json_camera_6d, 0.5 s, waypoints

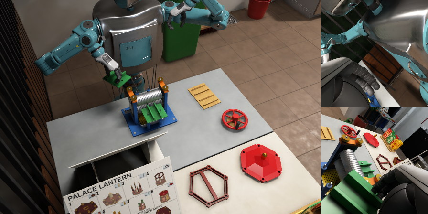R -231 -146 1392, 0 65 76, 81 45 -38, 39, tips 15 19 124, 21 72 125, 4 73 125. L 86 -435 1511, 0 65 76, 97 -18 15, 38, tips 15 -20 124, 21 -74 125, 4 -73 125. Base. Camera 1246, 0 -65 -76
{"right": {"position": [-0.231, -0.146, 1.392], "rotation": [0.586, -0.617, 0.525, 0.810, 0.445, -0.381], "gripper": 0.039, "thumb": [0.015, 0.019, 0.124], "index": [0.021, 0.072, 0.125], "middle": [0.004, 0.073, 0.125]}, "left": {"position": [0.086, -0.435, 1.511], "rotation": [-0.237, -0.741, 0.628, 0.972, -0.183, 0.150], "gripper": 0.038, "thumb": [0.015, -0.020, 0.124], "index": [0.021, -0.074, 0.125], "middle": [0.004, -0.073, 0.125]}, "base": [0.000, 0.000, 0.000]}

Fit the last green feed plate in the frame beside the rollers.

{"right": {"position": [-0.126, -0.160, 1.444], "rotation": [-0.001, -0.766, 0.643, 1.000, -0.006, -0.005], "gripper": 0.023, "thumb": [0.017, 0.041, 0.120], "index": [0.021, 0.058, 0.122], "middle": [0.004, 0.065, 0.123]}, "left": {"position": [0.086, -0.435, 1.511], "rotation": [-0.237, -0.741, 0.628, 0.972, -0.183, 0.151], "gripper": 0.038, "thumb": [0.015, -0.020, 0.124], "index": [0.021, -0.074, 0.125], "middle": [0.004, -0.073, 0.125]}, "base": [0.000, 0.000, 0.000]}
